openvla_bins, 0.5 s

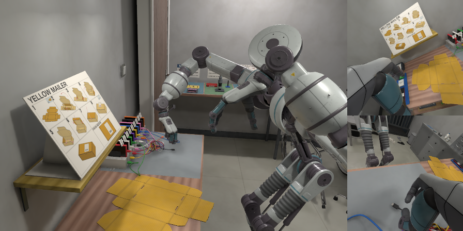R -22 169 1735, -7 87 49, 49 46 -74, 6, tips 24 39 133, 26 77 136, 9 54 93. L 204 35 915, -2 94 35, 100 -2 10, 119, tips 21 14 152, 30 -130 154, 6 -130 154. Base. Camera 825, 2 -94 -35

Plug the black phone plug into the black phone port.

124 146 122 106 165 116 14 128 128 128 128 128 128 128 128 128 128 128 128 128 128 128 255 128 128 128 128 128 128 128 128 128 128 128 128
